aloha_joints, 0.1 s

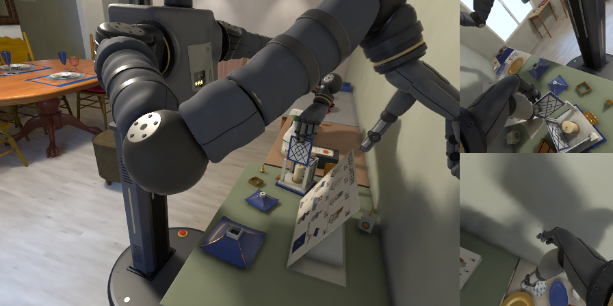R joints 75 43 -47 102 55 -98 42, 593 -228 435, 0 0 -100, 100 0 0, 96, tips 15 -12 123, 21 106 124, 4 106 125, -13 107 122, -28 104 102. L joints 66 71 -82 108 121 -68 -83, 387 250 215, -2 -9 -100, 31 95 -9, 0, tips 16 -39 124, 24 -53 125, 5 -51 125, -10 -43 56, -22 -42 51. Torso joints 667. Base. Camera 482 -662 607, -33 82 -47, 91 40 6
[1.156, 1.242, -1.430, 1.891, 2.106, -1.188, -1.455, 0.00, 0.016, -0.039, 0.124, 0.024, -0.053, 0.125, 0.005, -0.051, 0.125, -0.010, -0.043, 0.056, -0.022, -0.042, 0.051, 1.304, 0.747, -0.822, 1.780, 0.966, -1.714, 0.739, 1.00, 0.015, -0.012, 0.123, 0.021, 0.106, 0.124, 0.004, 0.106, 0.125, -0.013, 0.107, 0.122, -0.028, 0.104, 0.102, 0.667, 0.000, 0.000, 0.000]

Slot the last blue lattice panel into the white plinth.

[1.144, 1.236, -1.434, 1.883, 2.100, -1.179, -1.463, 0.00, 0.016, -0.054, 0.118, 0.022, -0.046, 0.123, 0.006, -0.042, 0.121, -0.010, -0.042, 0.056, -0.021, -0.041, 0.052, 1.304, 0.747, -0.822, 1.779, 0.966, -1.714, 0.739, 1.00, 0.015, -0.012, 0.123, 0.021, 0.106, 0.124, 0.004, 0.106, 0.125, -0.013, 0.107, 0.122, -0.028, 0.104, 0.102, 0.667, 0.000, 0.000, 0.000]
